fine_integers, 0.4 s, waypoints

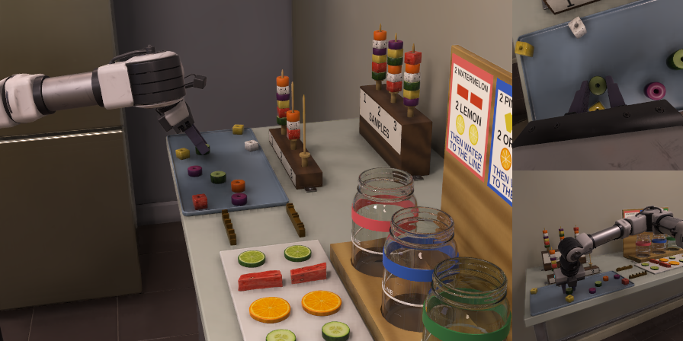R 615 331 34, 49 12 -86, 23 -97 0, 30. Base. Camera 839 -1265 643, -6 92 -39, 100 5 -4
61458,33076,3412,-29531,-3434,-7976,3042,0,0,0

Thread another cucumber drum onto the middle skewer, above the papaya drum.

64959,32290,10498,-29539,-3419,-7964,2575,-17,-5,0
